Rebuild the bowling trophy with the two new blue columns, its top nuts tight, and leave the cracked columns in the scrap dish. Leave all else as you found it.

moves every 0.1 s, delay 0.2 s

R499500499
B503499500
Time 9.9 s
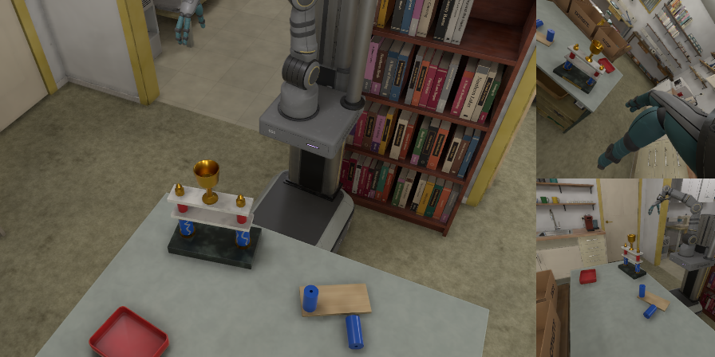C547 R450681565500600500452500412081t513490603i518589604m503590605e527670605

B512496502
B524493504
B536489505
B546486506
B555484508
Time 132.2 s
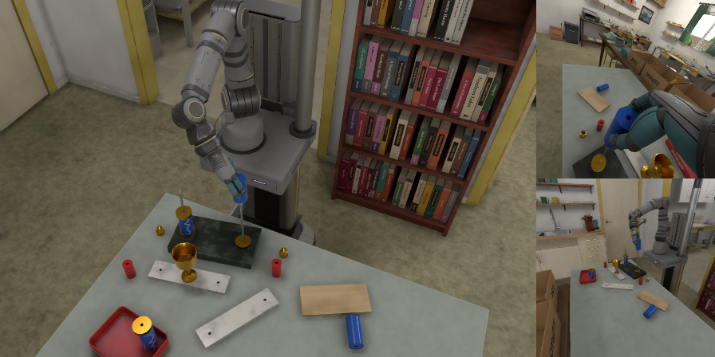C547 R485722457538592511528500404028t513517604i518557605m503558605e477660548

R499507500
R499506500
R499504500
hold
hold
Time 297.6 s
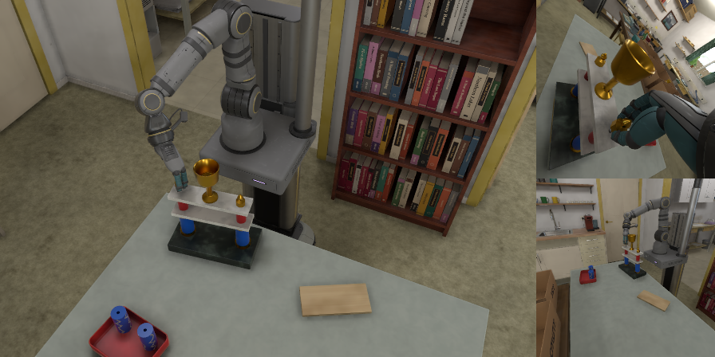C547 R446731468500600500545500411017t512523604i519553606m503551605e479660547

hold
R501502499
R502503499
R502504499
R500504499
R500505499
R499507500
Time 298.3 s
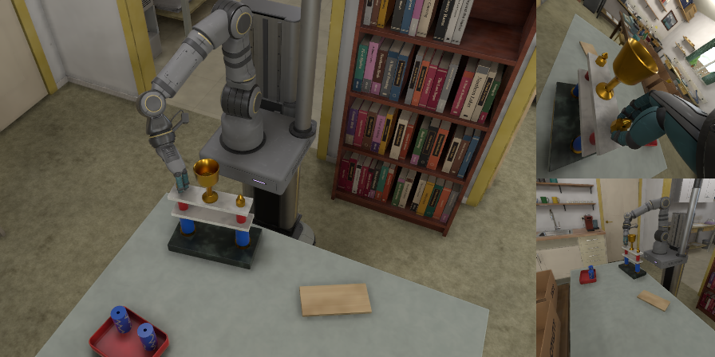C547 R446732468500600500545500411017t512523604i519553606m503551605e479660547

Rt503514496i499489496m500497499
hold
R499503500
hold
hold
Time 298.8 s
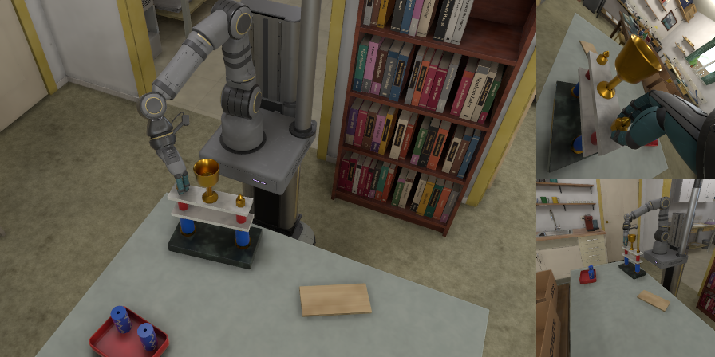C547 R446734468500600500545500410017t513523604i519553606m503551605e478660546

R499498500
R499494500
R499494500
hold
hold
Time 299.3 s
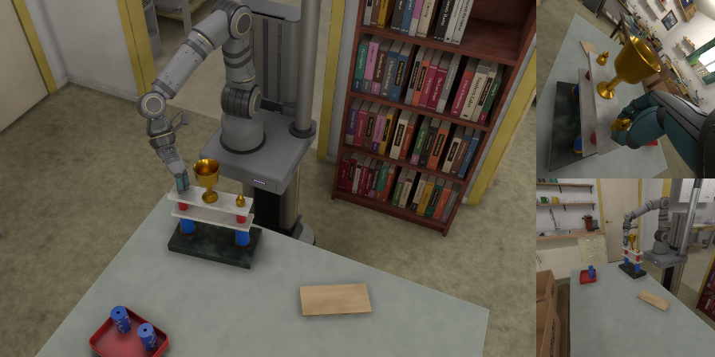C547 R446733468500600500545500410017t513523604i519553606m503551605e479660547

hold
R499499499
R498500499
R498502499
R499504499
R499506499
R500506499
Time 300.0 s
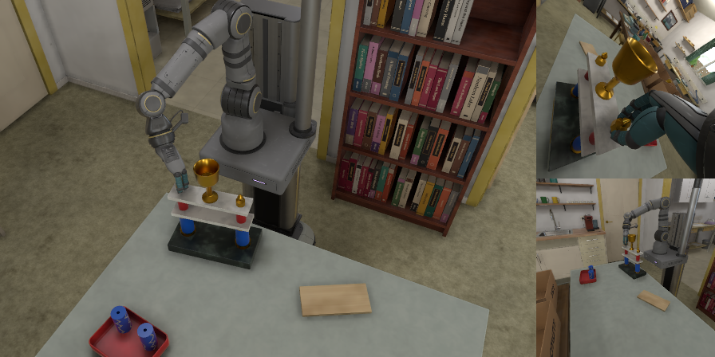C547 R446732468500600500545500411017t513523604i519553606m503551605e479660546

R499504500
hold
hold
R499498500
R499494500
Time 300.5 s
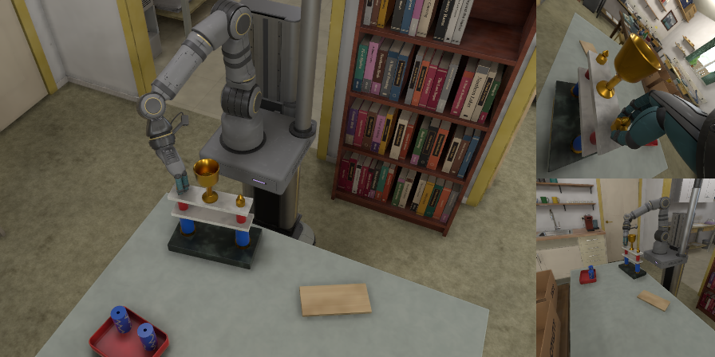C547 R446734468500600500545500410016t513523604i519553606m503551605e478660546

R499494500
hold
hold
hold
R501500500
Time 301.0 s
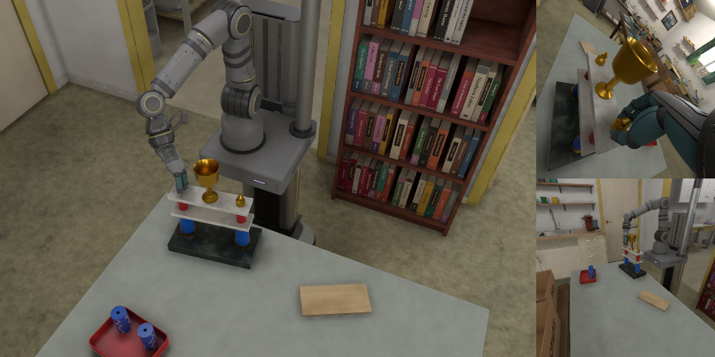C547 R446732468500600500545500411017t513523604i519553606m503551605e479660546

R502501500t501513497i498488496
R502503500
R500504500
R499505500
R499506500
R499505500
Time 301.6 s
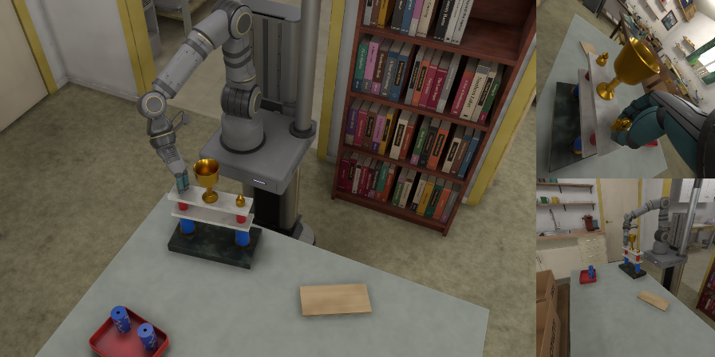C547 R446733468500600500545500410017t513522604i517553605m503551605e479660547

hold
hold
R499499500
R499495500t501514496i500489496m501499500
R499495500
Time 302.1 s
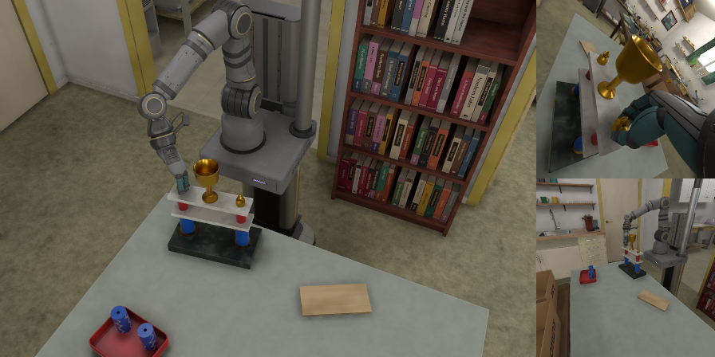C547 R446734468500600500545500410017t513522604i517552605m503551605e478660546

hold
hold
hold
hold
R499499500
